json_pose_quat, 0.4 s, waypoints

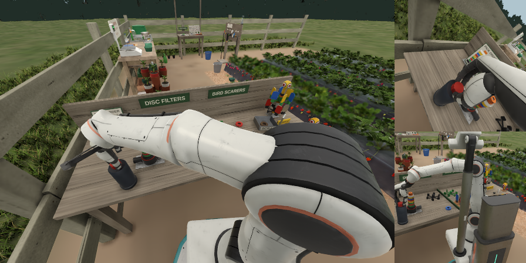R 375 492 182, 0 1 -100, 68 73 1, 31, tips 22 41 176, 34 93 178, 8 92 177, -14 57 89, -30 56 80. Base. Camera 23 153 670, 74 -4 -68, -6 -100 0
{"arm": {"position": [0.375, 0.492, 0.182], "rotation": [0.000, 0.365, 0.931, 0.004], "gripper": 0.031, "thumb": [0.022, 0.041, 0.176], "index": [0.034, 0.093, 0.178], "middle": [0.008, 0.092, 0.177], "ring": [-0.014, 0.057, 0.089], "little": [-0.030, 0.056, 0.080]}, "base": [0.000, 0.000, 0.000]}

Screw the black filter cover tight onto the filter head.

{"arm": {"position": [0.376, 0.492, 0.211], "rotation": [0.000, 0.353, 0.935, 0.003], "gripper": 0.016, "thumb": [0.026, 0.078, 0.162], "index": [0.031, 0.075, 0.172], "middle": [0.008, 0.073, 0.170], "ring": [-0.014, 0.058, 0.084], "little": [-0.030, 0.058, 0.076]}}
